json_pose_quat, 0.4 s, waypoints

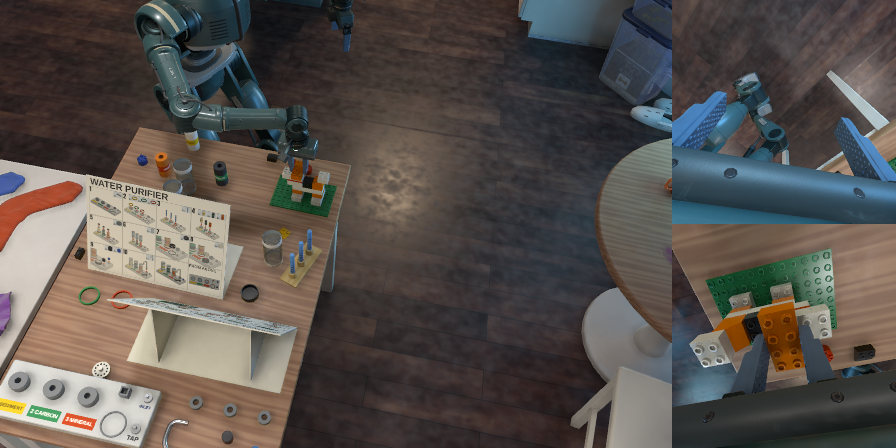R 550 -193 134, 1 1 -100, -91 -42 -1, 31. L 346 277 242, 0 0 -100, 83 -56 0, 110. Base. Camera 1355 -1140 1567, -33 48 -81, 79 61 4
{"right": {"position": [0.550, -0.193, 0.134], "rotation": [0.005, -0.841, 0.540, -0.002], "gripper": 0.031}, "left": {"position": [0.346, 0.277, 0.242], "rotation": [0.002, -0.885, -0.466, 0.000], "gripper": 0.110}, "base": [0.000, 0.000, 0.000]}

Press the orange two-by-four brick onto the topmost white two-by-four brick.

{"right": {"position": [0.549, -0.193, 0.136], "rotation": [0.001, -0.842, 0.540, -0.001], "gripper": 0.000}, "left": {"position": [0.347, 0.278, 0.242], "rotation": [0.001, -0.882, -0.471, 0.001]}}
